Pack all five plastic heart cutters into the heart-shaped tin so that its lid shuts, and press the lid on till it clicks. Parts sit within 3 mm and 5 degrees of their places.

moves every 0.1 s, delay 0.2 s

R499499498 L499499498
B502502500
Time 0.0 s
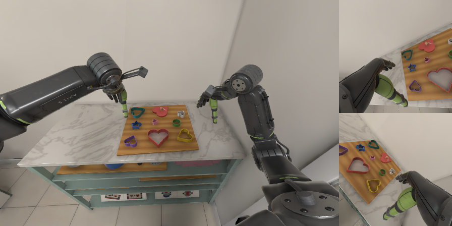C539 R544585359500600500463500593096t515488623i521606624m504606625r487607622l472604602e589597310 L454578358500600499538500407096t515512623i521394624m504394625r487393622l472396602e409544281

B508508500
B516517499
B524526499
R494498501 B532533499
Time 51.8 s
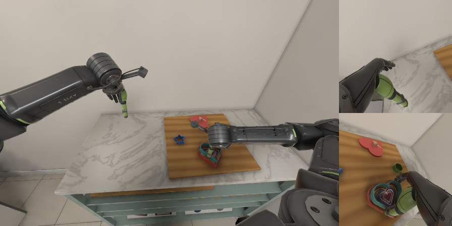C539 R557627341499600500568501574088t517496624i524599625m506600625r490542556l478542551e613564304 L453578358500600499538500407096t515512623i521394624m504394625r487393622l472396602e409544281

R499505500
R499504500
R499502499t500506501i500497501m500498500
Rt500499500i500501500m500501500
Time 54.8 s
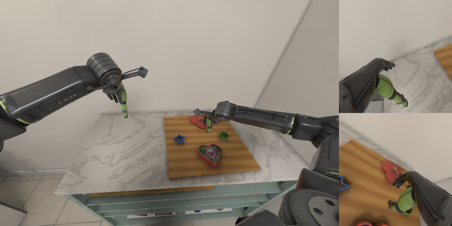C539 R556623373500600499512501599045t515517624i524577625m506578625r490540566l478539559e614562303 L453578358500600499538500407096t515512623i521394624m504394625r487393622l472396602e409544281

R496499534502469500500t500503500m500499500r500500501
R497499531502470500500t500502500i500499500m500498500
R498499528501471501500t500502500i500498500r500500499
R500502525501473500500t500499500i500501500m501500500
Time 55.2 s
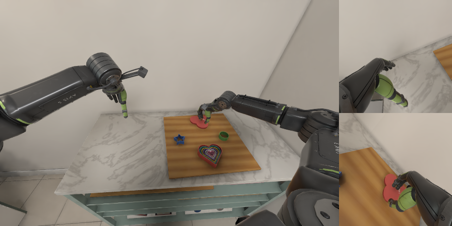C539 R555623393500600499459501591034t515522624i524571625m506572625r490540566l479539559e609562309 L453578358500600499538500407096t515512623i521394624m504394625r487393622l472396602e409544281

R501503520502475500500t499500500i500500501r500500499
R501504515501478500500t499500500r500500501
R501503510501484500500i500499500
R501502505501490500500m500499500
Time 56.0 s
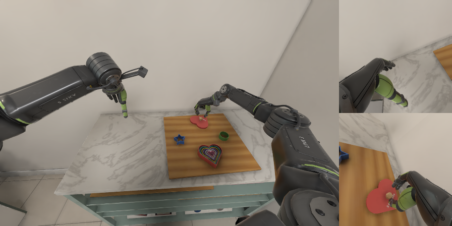C539 R555626406499600501419499559033t515523624i524570625m507571625r490540567l479539559e593568320 L453578358500600499538500407096t515512623i521394624m504394625r487393622l472396602e409544281

R499500499
R499504499
R500508499500501499500
R501512499
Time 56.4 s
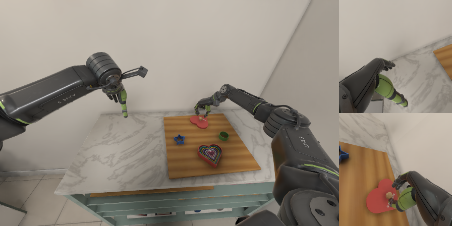C539 R555626406500600501419499559033t515523624i524570625m507571625r490540567l479539559e593568320 L453578358500600499538500407096t515512623i521394624m504394625r487393622l472396602e409544281

R500514498i500499500r500500499
R499511498t500505499i500497499m499497499
R500507498t500504500i500495500m500495500
R500503498t500504500
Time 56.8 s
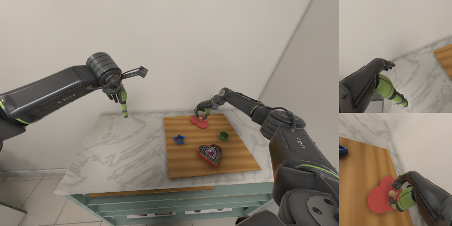C539 R556632406500600501420500560032t515523624i524570625m507570625r490540566l479539559e592571321 L453578358500600499538500407096t515512623i521394624m504394625r487393622l472396602e409544281

R499501498i500496501m500496501
Rt500503500i500495500m500495500
Ri500494500m500495500
Rt500503501i500494500m500494500
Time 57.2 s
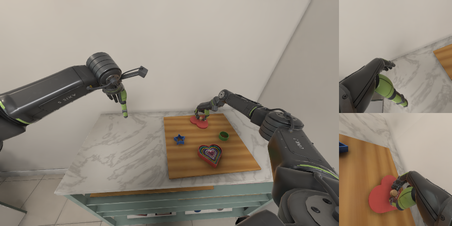C539 R556634406500600501420500560022t515527624i524564626m506565626r490540566l479539559e591572321 L453578358500600499538500407096t515512623i521394624m504394625r487393622l472396602e409544281

Rt500501500i500494500m500495500
Rt500503499i499498499m500498499
Rt501511497i499496498m499497498r500500498l500500498
R500499498t501518494i498494497m499494496r500500497
Ri499493497r500500497l501500497
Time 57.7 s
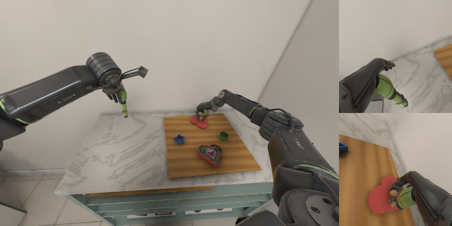C539 R556634406500600501420500560016t515528624i524559626m507560626r490540566l479539559e591572321 L453578358500600499538500407096t515512623i521394624m504394625r487393622l472396602e409544281

R500498498t501517495i498491497m500492497r500500497
Rr500500497l501500498
Rr500500497l500500498
Rr500500497l500500498
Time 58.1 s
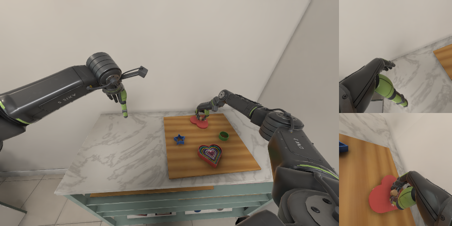C539 R556634406500600501420500560014t515531624i524559625m506560625r490540562l479540556e592572321 L453578358500600499538500407096t515512623i521394624m504394625r487393622l472396602e409544281

R499495498
R499491498r500501497l500501498
R500485498
R500480499
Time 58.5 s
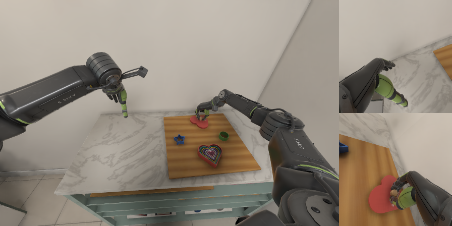C539 R556633406500600501420500560014t515531624i523559625m506560625r490540559l479540554e592572321 L453578358500600499538500407096t515512623i521394624m504394625r487393622l472396602e409544281

R499477499500502500500r499501499l500501499
R498478499500506500500e504488500
R499480499500512500500e508487497
R498482500500518500500r500502499l500501499e509488495
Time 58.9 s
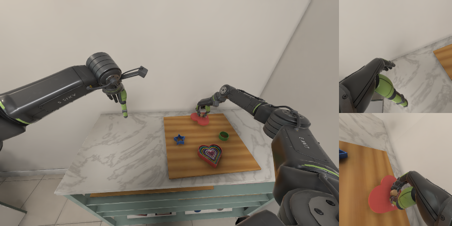C539 R556626406500600501421500562014t515531624i523559626m506560625r490541557l478541552e593569320 L453578358500600499538500407096t515512623i521394624m504394625r487393622l472396602e409544281

R500488499500525500500
R501494498500530500500
R503498495500532500500
R504498492500533501500
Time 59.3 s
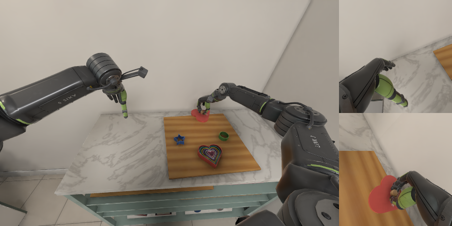C539 R556620406501600501439500579014t515531624i523559626m506560625r490543556l478542551e598564318 L453578358500600499538500407096t515512623i521394624m504394625r487393622l472396602e409544281

R505498488500534501500
R506498486500534500500
R507498483500534500500
R507498479500533500500
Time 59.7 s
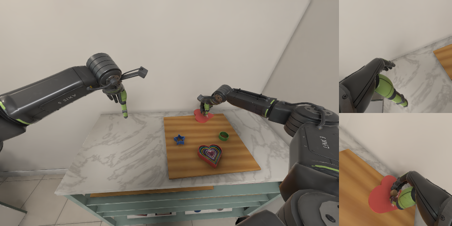C539 R558620403500600500490500599014t515531624i523559626m506560625r490543556l478542551e603561315 L453578358500600499538500407096t515512623i521394624m504394625r487393622l472396602e409545281

R506498475500533500500e499498501
R505499471500534500500e497497503
R504499468499534500500
R502499465499533500500
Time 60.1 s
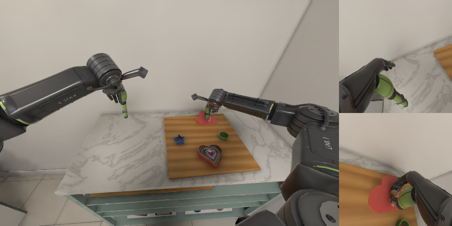C539 R561620394499600501539499592014t515531624i523559626m506560625r490543556l478542551e604561314 L453578358500600499538500407096t515512623i521394624m504394625r487393622l472396602e409545281

R499498462499533500500
R497499460499534500500
R495499462498531500500
R494499465498526500500
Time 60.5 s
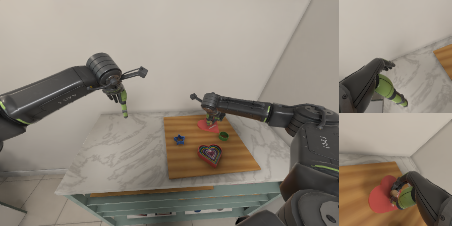C539 R562620379499600502578499562014t515531624i523559626m506560625r490543556l478542551e603561315 L453578358500600499538500407096t515512623i521394624m504394625r487393622l472396602e409545281

R494500473498520500500
R495501481498513500500e494499505
R497501489499507500500e495499504
R498499495
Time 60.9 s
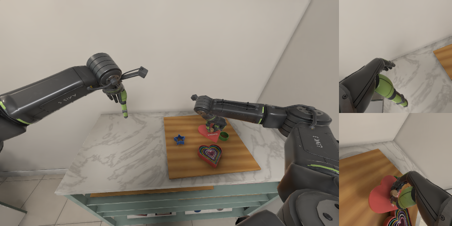C539 R560620367499600502594500534014t515531624i523559626m506560625r490543556l478542551e600563317 L453578358500600499538500407096t515512623i521394624m504394625r487393622l472396602e409544281

hold
R499498498499500500500
hold
hold
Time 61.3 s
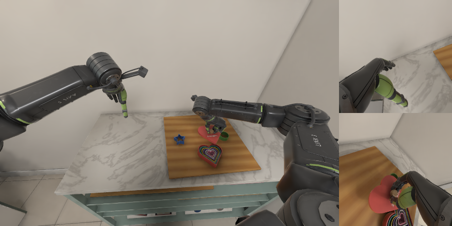C539 R559620365499600501596500528014t515531624i523559626m506560625r490543556l478542551e599562317 L453578358500600499538500407096t515512623i521394624m504394625r487393622l472396602e409544281

R500499499
R500499498
R499499494
R498500488501500500500
R497502479502500500500
R496503470503501500500
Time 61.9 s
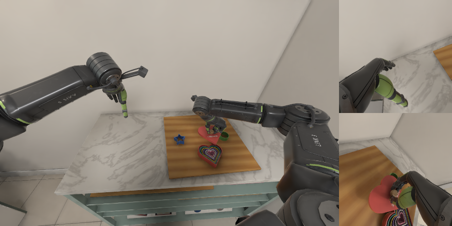C539 R559621364499600501596501528014t515531624i523559626m506560625r490543556l478542551e599562317 L453578358500600499538500407096t515512623i521394624m504394625r487393622l472396602e409544281

R495504462503501500500
R494505459503501500500
R494505462502501500500
R495504469502500500500e501501499
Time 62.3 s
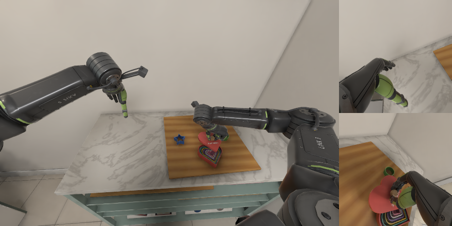C539 R558622352499600505596499527014t515531624i523559626m506560625r490543556l478542551e602564315 L453578358500600499538500407096t515512623i521394624m504394625r487393622l472396602e409544281

R497502478501500500500e501497500
R498501486e500496501
R499502493501501500500
R499503497502500500500
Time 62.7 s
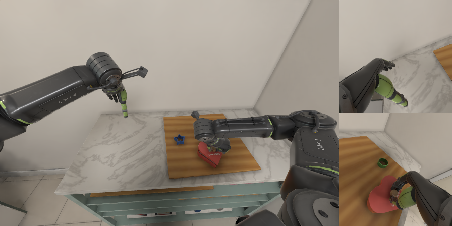C539 R556625339499600508596498527014t515531624i523559626m506560625r490543556l478542551e603565314 L453578358500600499538500407096t515512623i521394624m504394625r487393622l472396602e409544281

R499502498
R500501498
R500500501
R499500503
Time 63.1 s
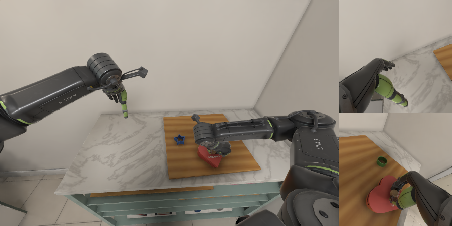C539 R556627338499599510597498526014t515531624i523559626m506560625r490543556l478542551e603565314 L453578358500600499538500407096t515512623i521394624m504394625r487393622l472396602e409545281

R498499503
R499499503
R499499503499500500500
R499500502497500500500
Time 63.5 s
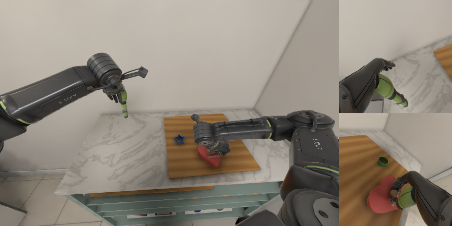C539 R556627339499600510596498526014t515531624i523559626m506560625r490543556l478542551e603565314 L453578358500600499538500407096t515512623i521394624m504394625r487393622l472396602e409545281

R499500501496500500500
R499501500496500500500
R499501500497500499500
R499502500497500499500
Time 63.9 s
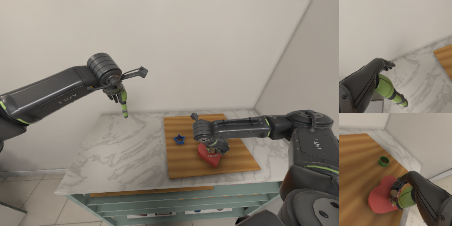C539 R555628340499600506597499526014t515531624i523559626m506560625r490543556l478542551e602565315 L453578358500600499538500407096t515512623i521394624m504394625r487393622l472396602e409545281

R500503499
R500503499
R500505498
R500507498
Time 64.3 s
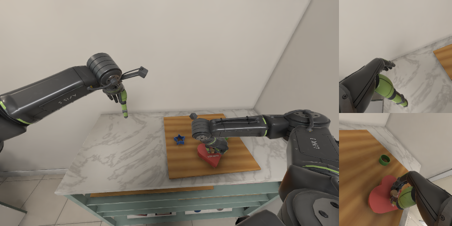C539 R555629341500600502597499526014t515531624i523559625m506560625r490543556l478542551e601566315 L453578358500600499538500407096t515512623i521394624m504394625r487393622l472396602e409545281

R500509498
R500510498
R500509498
hold
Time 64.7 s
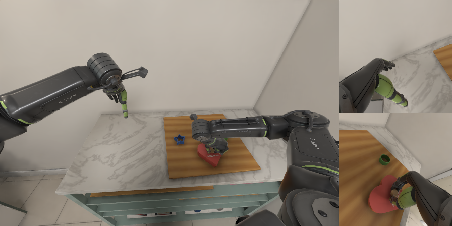C538 R556630341500600502597499526014t515531624i523559625m506559625r490543556l478542551e602566316 L454578358500600500538500407096t515512623i521394624m504394625r487393622l472396602e409545282

hold
R500504499
R500500499
R500498499
R500496499t501512497i499493498m500494498
